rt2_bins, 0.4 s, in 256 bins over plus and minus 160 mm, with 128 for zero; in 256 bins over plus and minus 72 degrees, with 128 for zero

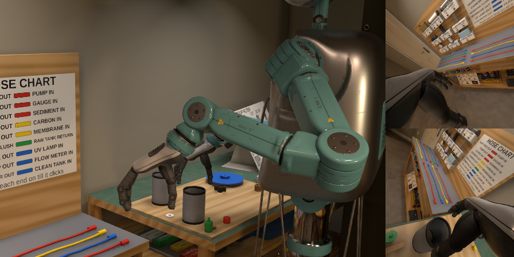R 399 -55 150, 0 0 -100, 92 39 0, 88, tips 15 -5 124, 24 98 126, 7 98 125. L 246 500 279, 0 1 -100, -87 -50 0, 77, tips 15 -1 124, 24 -93 126, 7 -93 126. Base. Camera -258 1374 658, 42 -89 -21, -90 -43 3

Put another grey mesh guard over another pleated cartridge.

0 128 127 110 128 128 128 23 128 128 128 128 128 128 128 128 128 128 128 128 128 128 128 51 128 128 128 128 128 128 128 128 128 128 128 128
